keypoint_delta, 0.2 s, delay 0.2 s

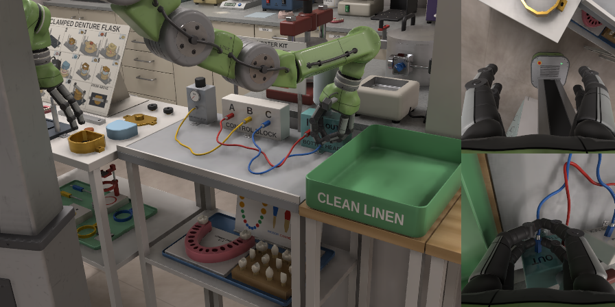R 208 552 1296, -28 95 14, -78 -31 55, 0, tips 18 1 143, 18 9 147, -18 11 145, -18 -11 145. L -473 472 1301, 0 100 0, 97 0 -22, 126, tips 18 74 147, 18 -74 147, -18 -74 147, -18 74 147. Base. Camera 1459, -2 41 91, 100 5 0

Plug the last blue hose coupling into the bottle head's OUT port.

R495485493529511478471488520t500473504i500517500m500517501r500485501 L500500500 B500500500
